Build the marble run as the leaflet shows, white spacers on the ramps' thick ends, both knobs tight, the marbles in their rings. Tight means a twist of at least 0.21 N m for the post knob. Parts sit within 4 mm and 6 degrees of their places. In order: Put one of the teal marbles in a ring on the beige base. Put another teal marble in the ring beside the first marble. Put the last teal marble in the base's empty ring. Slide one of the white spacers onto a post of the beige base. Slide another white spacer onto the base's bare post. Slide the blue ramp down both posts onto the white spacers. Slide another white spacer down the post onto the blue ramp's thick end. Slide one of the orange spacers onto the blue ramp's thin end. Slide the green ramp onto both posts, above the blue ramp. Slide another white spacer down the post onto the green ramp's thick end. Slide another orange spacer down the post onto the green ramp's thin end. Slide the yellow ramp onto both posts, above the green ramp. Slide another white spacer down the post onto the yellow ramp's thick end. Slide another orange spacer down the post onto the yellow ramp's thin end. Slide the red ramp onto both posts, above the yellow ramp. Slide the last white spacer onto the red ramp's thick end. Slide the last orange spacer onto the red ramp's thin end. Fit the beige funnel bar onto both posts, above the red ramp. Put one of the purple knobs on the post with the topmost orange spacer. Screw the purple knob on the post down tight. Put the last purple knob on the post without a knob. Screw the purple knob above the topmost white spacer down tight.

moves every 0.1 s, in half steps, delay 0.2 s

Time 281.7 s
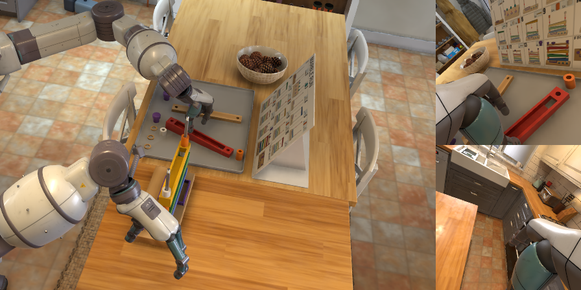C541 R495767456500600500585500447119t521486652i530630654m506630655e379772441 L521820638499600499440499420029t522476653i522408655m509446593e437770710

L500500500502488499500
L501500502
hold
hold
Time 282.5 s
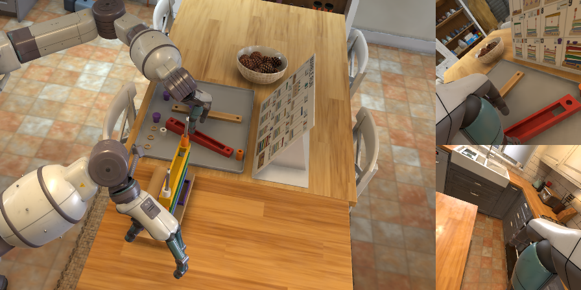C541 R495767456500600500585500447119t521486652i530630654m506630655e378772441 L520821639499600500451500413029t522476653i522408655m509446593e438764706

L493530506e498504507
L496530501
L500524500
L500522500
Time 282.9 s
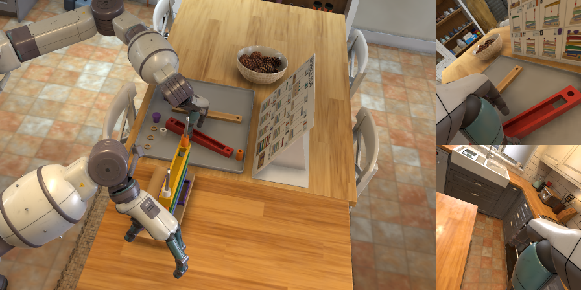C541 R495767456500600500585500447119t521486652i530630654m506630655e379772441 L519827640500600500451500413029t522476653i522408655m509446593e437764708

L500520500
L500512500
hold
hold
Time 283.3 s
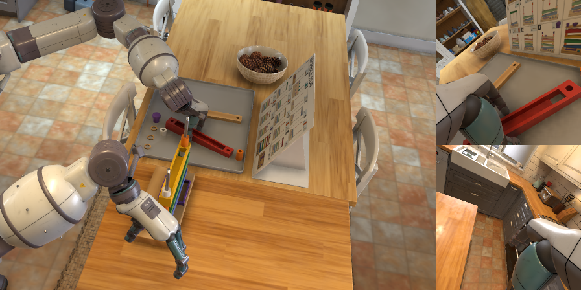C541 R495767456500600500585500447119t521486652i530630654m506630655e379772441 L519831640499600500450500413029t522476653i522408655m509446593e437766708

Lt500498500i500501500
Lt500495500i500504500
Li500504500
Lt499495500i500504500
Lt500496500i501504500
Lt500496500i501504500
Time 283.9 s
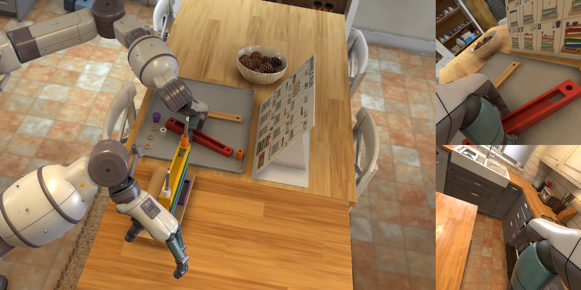C541 R495767456500600500585500447119t521486652i530630654m506630655e379772441 L519831640499600500451500413021t521470653i522412655m509446593e437766708

Lt500495500i500504500
Lt500500499i500504500
Li500504500
Lt501492499i501506499m500500499
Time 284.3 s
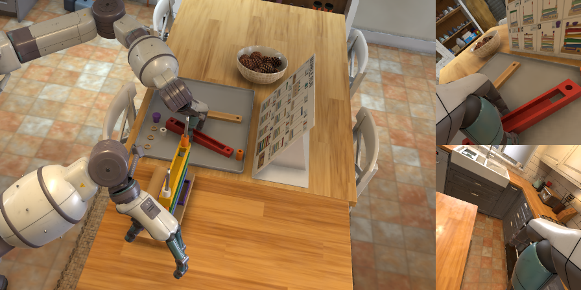C541 R495767456500600500585500447119t521486652i530630654m506630655e379772441 L519831640499600500451500413018t521469653i523416655m509446593e437766708

Lt501483497i502513497m500501496
Lt502477494i503518494
Li503519494m500500496
Lt502478494i503520494m500500496
Lt502479494m500500496
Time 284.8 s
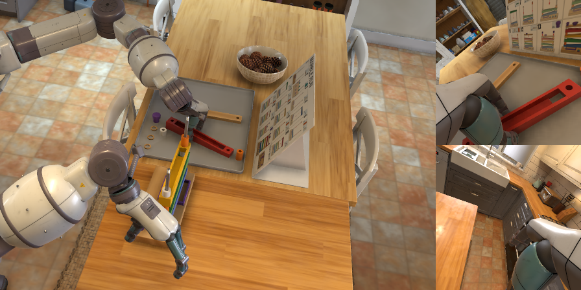C541 R495767456500600500585500447119t521486652i530630654m506630655e379772441 L519831640499600500451500413013t522465653i523417654m509446588e437766708

Lm500500496
hold
L500496500m500500496
L500476500
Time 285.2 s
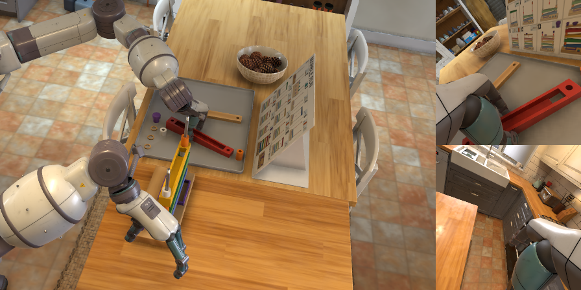C541 R495767456500600500585500447119t521486652i530630654m506630655e379772441 L519831640499600500451500413013t521465653i523417654m509446584e437766708

L500450500m500499497
L500426500499502498500e490464501
L500414500500506500500e486456502
L500400500500514500500m500499499e483452505
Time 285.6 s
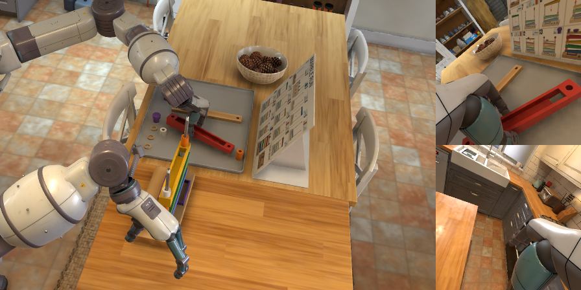C541 R495767456500600500585500447119t521486652i530630654m506630655e379772441 L519823640500600500450500413014t521465653i523417654m509445580e436762708

L500390500500522500500e478452510
L500382500500526500500e475452513
L500382500500528500500e476456511
L500382500500528500500e476454509
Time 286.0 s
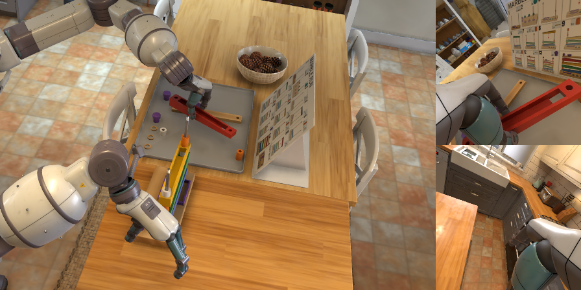C541 R495767456500600500585500447119t521486652i530630654m506630655e379772441 L519801640500600500439500421014t521465653i523417654m509444579e432752710

L500384500500526500500e476454505
L500382500500526500500e478456502
L500382500500528500500e480458497
L500382500500528500500e482460495
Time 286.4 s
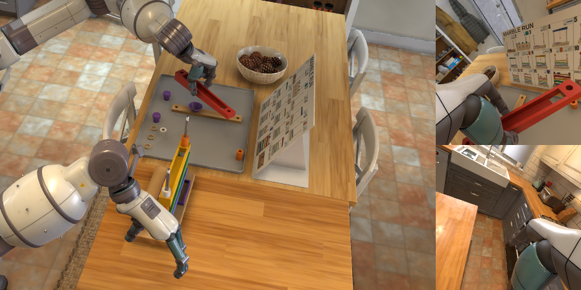C541 R495767456500600500585500447119t521486652i530630654m506630655e378772441 L519777640499600500425500434014t521465653i523417654m509444579e427743710

L501386496500528500500e481462493
L497402470499530498500e490464480
L491428438499532498500e501472468
L486464408500530500500e511482459
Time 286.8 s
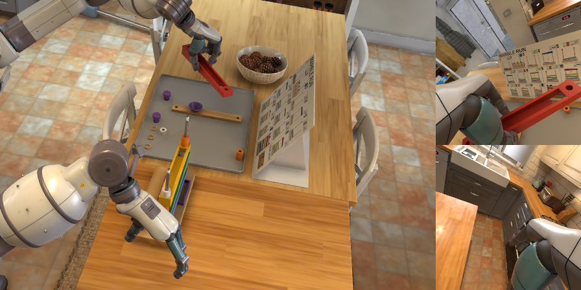C541 R495767456500600500585500447119t521486652i530630654m506630655e379772441 L519754638499600500413500451014t521465653i523417654m509444579e424735708

L486492392500528500500e520490453
L485506384500528500500e523496450
L483508384500528500500e522498448
L481506385498526501500e522498446
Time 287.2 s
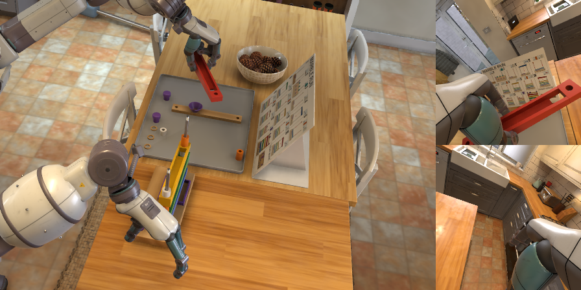C541 R495767456500600500585500447119t521486652i530630654m506630655e378772441 L516750617499600501404500471014t521465653i523417654m509444579e428732699

L481506385498526501500e523500441
L483506384498528499500e522500440
L483508384498528499500e522502438
L483506384498526501500e519502434
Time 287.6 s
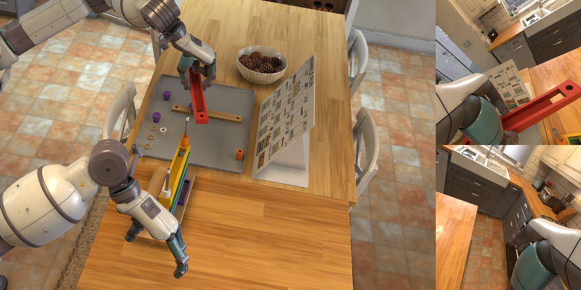C541 R495767456500600500585500447119t521486652i530630654m506630655e379772441 L512752593499600501401500490014t521465653i523417654m509444579e432732686

L484506386500526500500e518502430
L484506392500526500500e516504433
L485504402498524499500e512502440
L487504427498518499500e510504454
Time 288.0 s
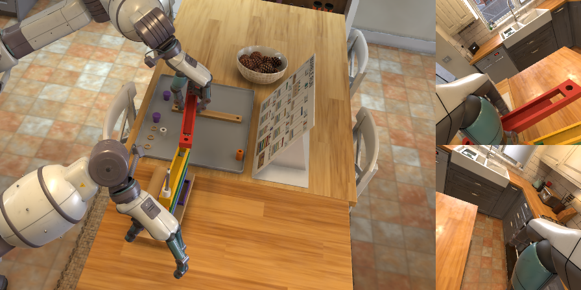C541 R495767456500600500585500447119t521486652i530630654m506630655e378772441 L509753570499600502400499509014t521465653i523417654m509444579e436732672

L492502450498512499500
L497500476
L500500494
L501500502500500500500
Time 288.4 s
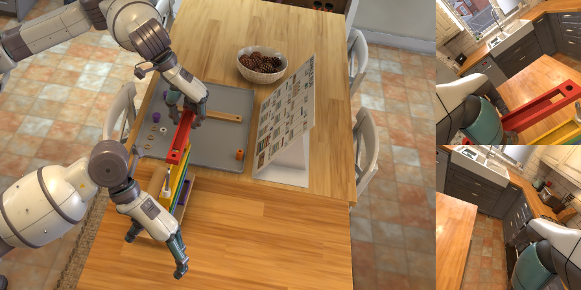C541 R495767456500600500585500447119t521486652i530630654m506630655e378772441 L507753558500600501402500518014t521465653i523417654m509444579e438733664

hold
hold
hold
hold
hold
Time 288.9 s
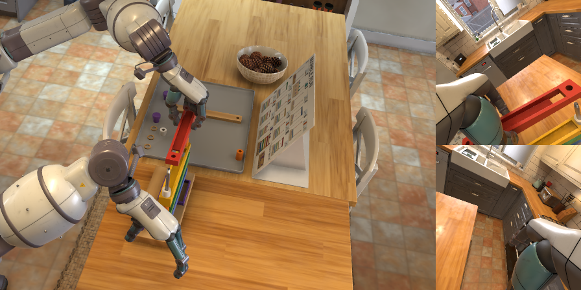C541 R495767456500600500585500447119t521486652i530630654m506630655e378772441 L507754558500600501402500518014t521465653i523417654m509444579e438733664

L490508503498500501500
L481518506498498501500
L483526507
L491524505
L496524501
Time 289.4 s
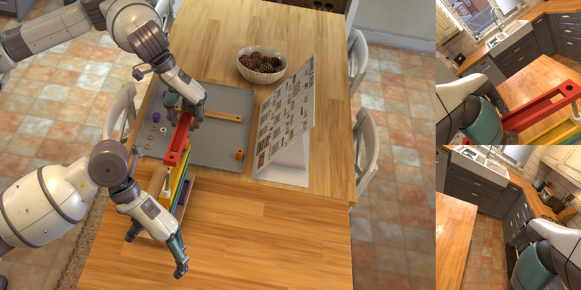C541 R495767456500600500585500447119t521486652i530630654m506630655e378772441 L505756559500600500401500517014t521465653i523417654m509444579e438734667

L498520499
L499520498
L500518500
L501518502t504479494e501502504
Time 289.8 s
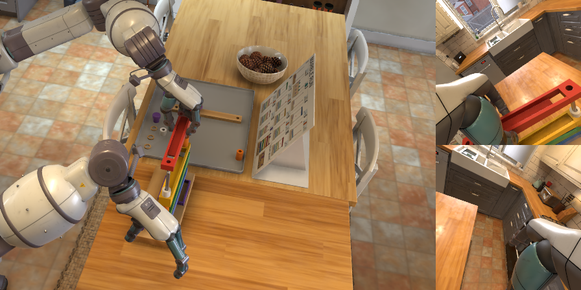C541 R495767456500600500585500447119t521486652i530630654m506630655e378772441 L504761559500600500401500517014t521465653i523417654m509444579e439736669

L501516502
L498510501
hold
hold
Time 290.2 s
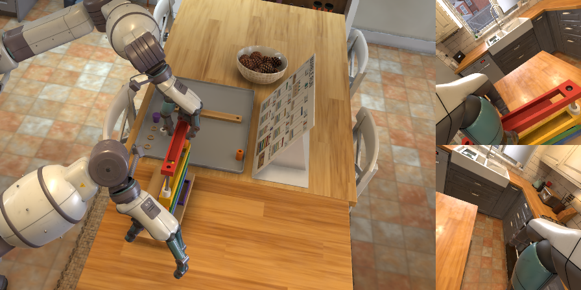C541 R495767456500600500585500447119t521486652i530630654m506630655e378772441 L504765559500600500401500517014t522465653i523417654m509444579e439737670

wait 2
L500496500499500502500
L502494499497502503500
L502498499
L501508502
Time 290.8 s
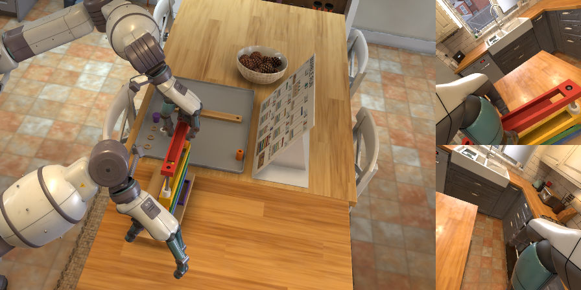C541 R495767456500600500585500447119t521486652i530630654m506630655e378772441 L504764559499600500402499517014t522465653i523417654m509444579e439738670

L500512500
L500512500
L500510500
hold
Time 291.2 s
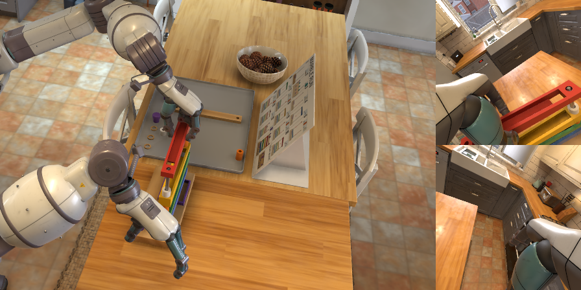C541 R495767456500600500585500447119t521486652i530630654m506630655e378772441 L504765559498600499402499518014t522465653i523417654m509444579e440739670

hold
hold
hold
Lt502480494i503521494
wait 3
L503494503494500500500
L504486505488500501500
L504488507488500501500
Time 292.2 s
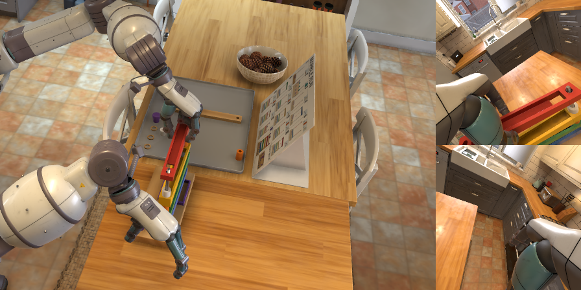C541 R495767456500600500585500447119t521486652i530630654m506630655e378772441 L504766559499600499402499518014t522465653i523417654m509444579e440739671

L501500504492500502500
L500510500
L500514500
hold
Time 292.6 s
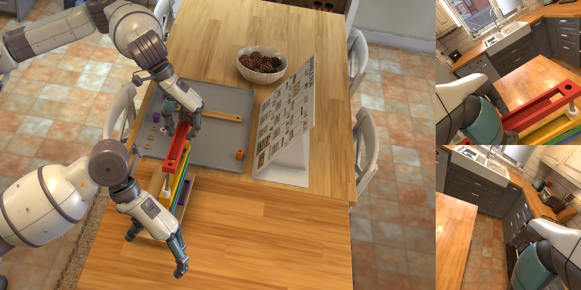C541 R495767456500600500585500447119t521486652i530630654m506630655e378772441 L505765559498600492402499518014t522465653i523417654m509444579e440741674

hold
L498500501
hold
hold
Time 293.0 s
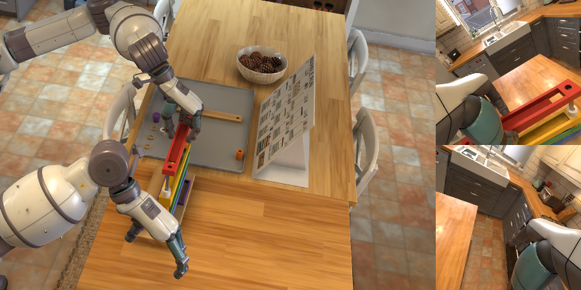C541 R495767456500600500585500447119t521486652i530630654m506630655e378772441 L505766559498600492402499518014t522465653i523417654m509444579e441742674

hold
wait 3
L500492500502500499500
L500484500506500498500e493482490
L498478501508502498500e490476488
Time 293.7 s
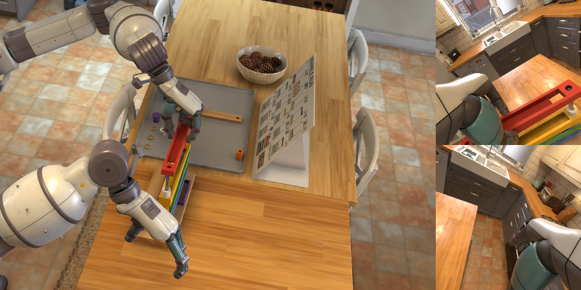C541 R495767456500600500585500447119t521486652i530630654m506630655e378772441 L505766559498600492402499518014t522465653i523417654m509444579e441742674

L496480501508502498500
L498486501
L498494501t501479495
L496502501
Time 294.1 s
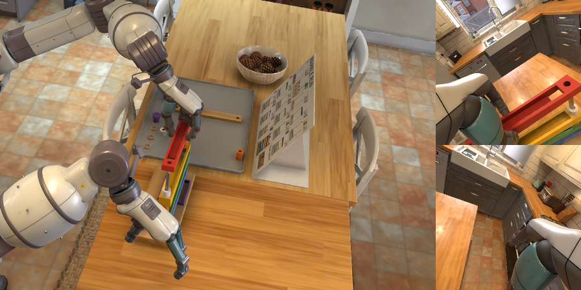C541 R496767456500600500585500447119t521486652i530630654m506630655e378772441 L505765559498600497402499519015t522465653i523417655m509444579e439739672

L496506501
hold
L502506501
hold
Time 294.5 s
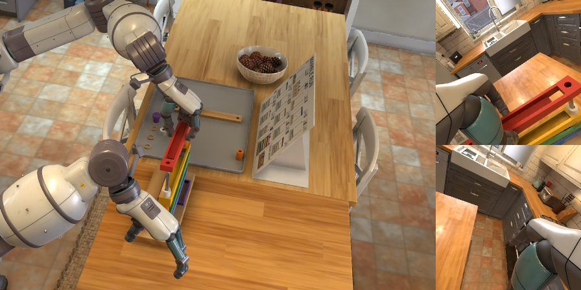C541 R495767456500600500585500447119t521486652i530630654m506630655e378772441 L504765559499600497402500519014t522465653i523417654m509444579e440739672

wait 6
L501494502
L501484502
L501474502
L500466500
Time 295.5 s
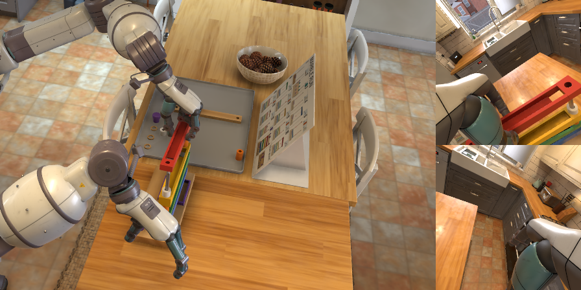C541 R495767456500600500585500447119t521486652i530630654m506630655e378772441 L504764559499600497402499519015t522465654i523417654m509444579e440739672

L498462501501500498500
L496470499506498498500
L498496494516498498500t501487495i502510497
L502520491522498498500t501492497i501506499e494478458
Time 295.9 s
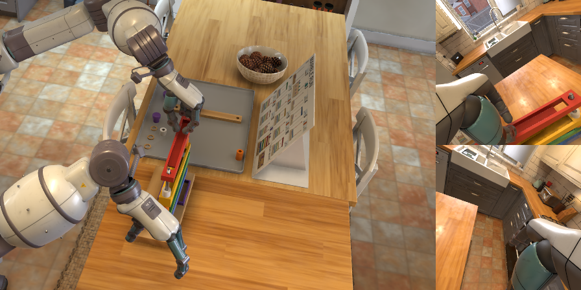C541 R495767456500600500585500447119t521486652i530630654m506630655e379772441 L504758560500600498402500519000t523450650i525433650m509444579e439736670

L504522491516498499500t499509504i498489505m500502514
L501510498t499506504i498492504
Lt499503503i499496503
Lt499496501i500503501
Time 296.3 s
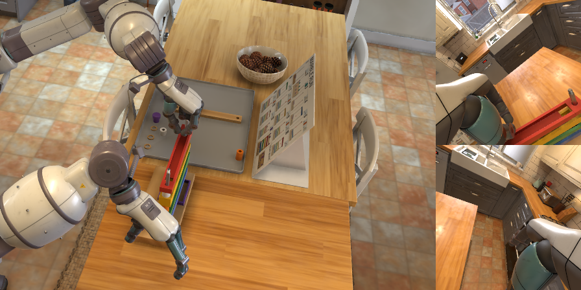C541 R495767456500600500585500447119t521486652i530630654m506630655e378772441 L505761558500600509401498517000t522455653i524426654m509447590e438733664

Lt500494500i501505500
Lt500495500i501506500
Lt500501500i500503500
Lt500507500i499497500
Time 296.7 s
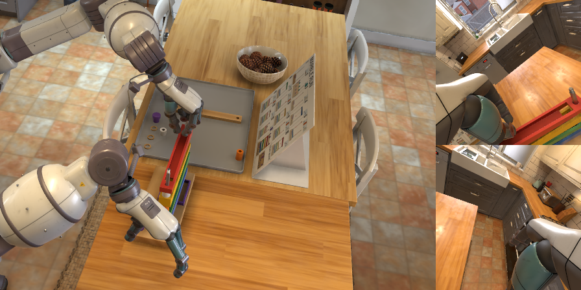C541 R495767456500600500585500447119t521486652i530630654m506630655e378772441 L504761559500600509401499517000t521450654i525430655m509446593e438733664

Lt500510499i499492499
Lt500511500i499489500
Lt500512500i499489500
Lt500510500i499490500
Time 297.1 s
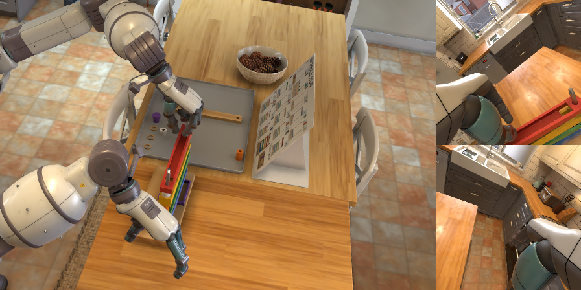C541 R495767456500600500585500447119t521486652i530630654m506630655e378772441 L504761559500600509401499517004t521459653i524424655m509446593e438733664

Lt500507500
hold
hold
hold
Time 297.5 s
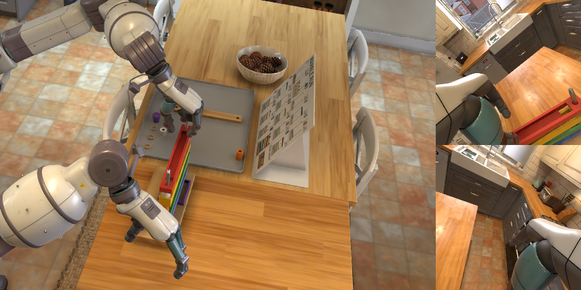C541 R495767456500600500585500447119t521486652i530630654m506630655e378772441 L504761559500600509401499517019t521469653i523414655m509446593e438733664

hold
L492486502
L480468504498500501500
L449466510492498500500
L416482518488498501500e498510557
L394496528484498502500e502524572
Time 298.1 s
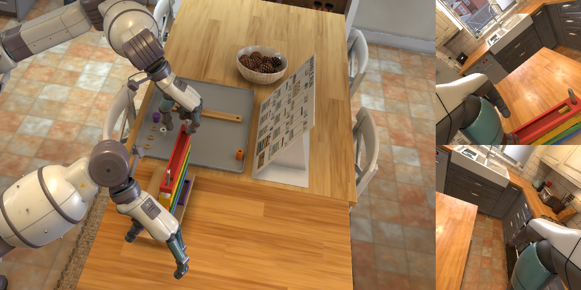C541 R495767456500600500585500447119t521486652i530630654m506630655e379772441 L502757559500600507401499517019t521470653i523414655m509446593e437732666

L389504534483498505500
L415522551483498505500
L452546572483498505500
L488566589481496506500e490564617
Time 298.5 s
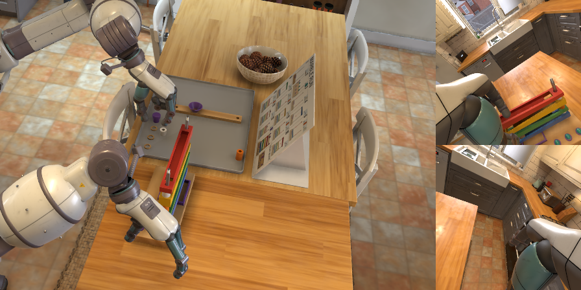C541 R495767456500600500585500447119t521486652i530630654m506630655e379772441 L481757564499600496401500516019t521470653i523414655m509446593e436737683

L511574597481496506500e484572619
L519576596483498505500e479578614
L519576596485498504500e472582612
L517574595485498504500e464580606
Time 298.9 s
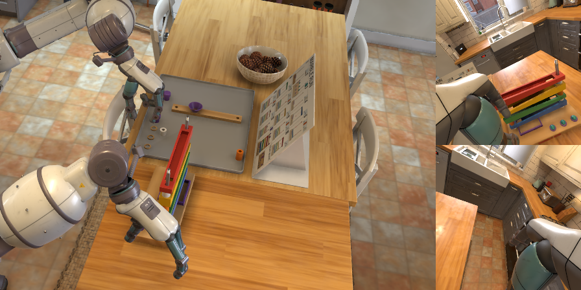C541 R495767456500600500585500447119t521486652i530630654m506630655e378772441 L479769581498599483401500513019t521470653i523414655m509446593e433751707

L517572595483498505500e453576605
L519576594482498503500
L519576596484498502500
L519574594484498502500
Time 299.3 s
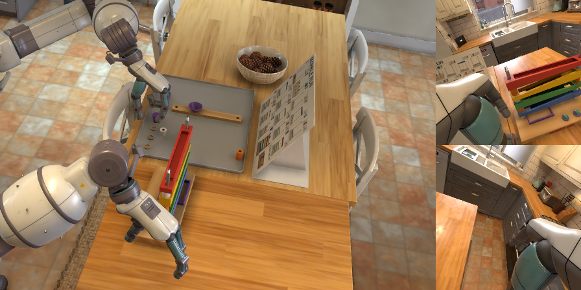C541 R495767456500600500585500447119t521486652i530630654m506630655e378772441 L482785600496596472401499512019t521470653i523414655m509446593e424767729

L519574594484498502500e428568583
L518576593484496502500e423560578
L519574594482496501500e415552574
L517574595482498501500
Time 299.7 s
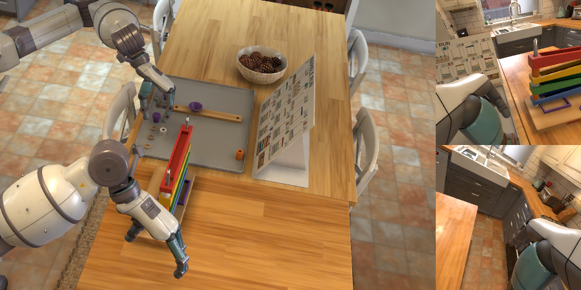C541 R495767456500600500585500447119t521486652i530630654m506630655e378772441 L486800619495592461401500511019t521470653i523414655m509446593e409781746

L517574595484498501500
L517572589484498502500
L517566582486498502500
L513554567488498501500
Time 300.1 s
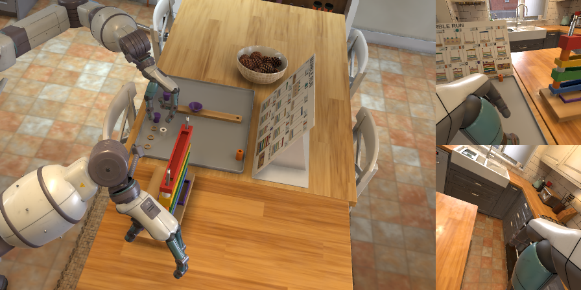C541 R495767456500600500585500447119t521486652i530630654m506630655e378772441 L490815638496586450400500509019t521470653i523414655m509446593e393791758

L510538549492498500500
L506522527494498500500
hold
hold
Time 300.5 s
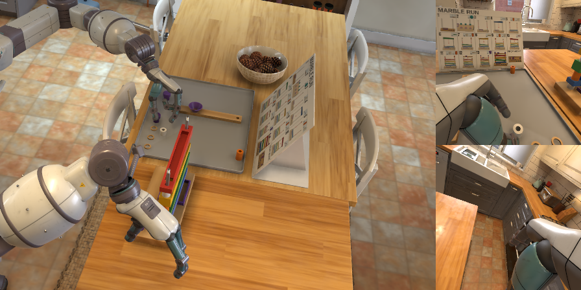C541 R495767456500600500585500447119t521486652i530630654m506630655e378772441 L492824650496582443400500508019t521470653i523414655m509446593e384795762

L500500500
L500500500
hold
hold
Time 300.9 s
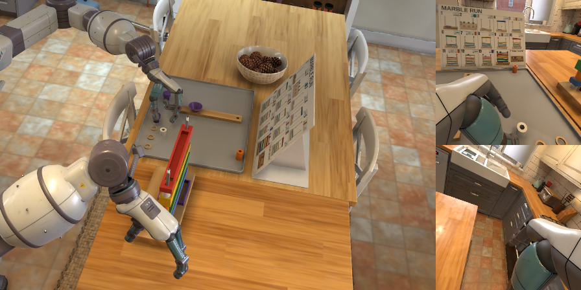C541 R495767456500600500585500447119t521486652i530630654m506630655e378772441 L492825651496582442400500508019t521470653i523414655m509446593e384795763

hold
L500510485e509496495
L501522473
L501528466
L502528472
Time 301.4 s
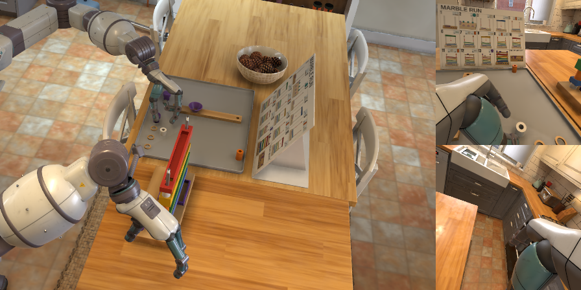C541 R495767456500600500585500447119t521486652i530630654m506630655e378772441 L492827648496582442400500508019t521470653i523414655m509446593e385795762

L500524479
L498518486
L498510492
hold
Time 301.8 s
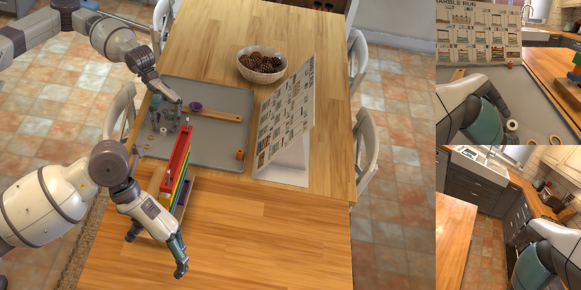C541 R495767456500600500585500447119t521486652i530630654m506630655e378772441 L492832643496582443400500508019t521470653i523414655m509446593e388797760

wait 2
Lt500495500i500503500
Lt500494500i500505500
Lt500494500i500505500
Lt500495500i501505500
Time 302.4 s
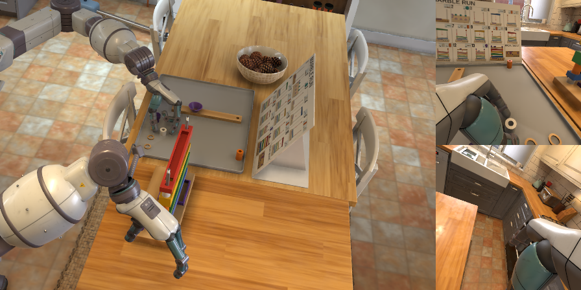C541 R495767456500600500585500447119t521486652i530630654m506630655e378772441 L492832643496582443400500508017t521468653i523416655m509446593e388797760

Lt500495500i501505500
Lt499494500i500505500
Lt499494499i500505500
Lt499497499i500502500
